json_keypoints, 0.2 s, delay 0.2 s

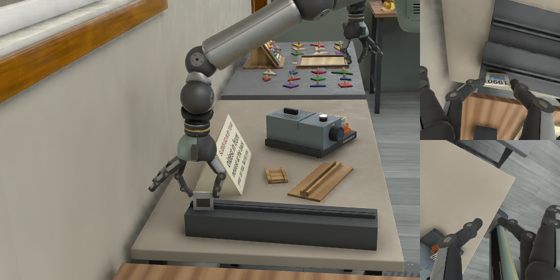R 350 -410 192, 0 0 -100, -72 -70 0, 27, tips 0 -23 145, 23 99 132, 0 21 147, -23 103 129. L 475 705 111, 6 2 -100, -94 -33 -7, 44, tips 0 46 145, 23 -103 128, 0 -15 146, -23 -103 128. Base. Camera -138 1845 702, 42 -84 -34, -90 -43 -6
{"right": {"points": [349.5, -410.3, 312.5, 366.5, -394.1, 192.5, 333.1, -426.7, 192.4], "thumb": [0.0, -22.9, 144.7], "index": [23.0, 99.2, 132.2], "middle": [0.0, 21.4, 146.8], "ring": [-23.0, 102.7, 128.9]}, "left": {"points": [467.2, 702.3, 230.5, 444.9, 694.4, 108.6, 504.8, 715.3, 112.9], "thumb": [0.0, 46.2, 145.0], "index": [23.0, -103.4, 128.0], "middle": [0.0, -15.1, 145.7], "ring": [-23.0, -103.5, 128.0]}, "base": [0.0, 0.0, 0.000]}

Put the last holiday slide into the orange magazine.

{"right": {"points": [349.4, -410.3, 312.5, 366.7, -393.8, 192.6, 333.1, -426.7, 192.4], "thumb": [0.0, -23.0, 144.6], "index": [23.0, 101.8, 129.8], "middle": [0.0, 21.3, 146.8]}, "left": {"points": [467.3, 701.9, 235.9, 452.1, 696.5, 114.6, 497.8, 712.5, 117.8], "thumb": [0.0, 37.8, 144.9], "index": [23.0, -103.9, 127.9], "middle": [0.0, -8.1, 143.3], "ring": [-23.0, -103.5, 127.9]}}
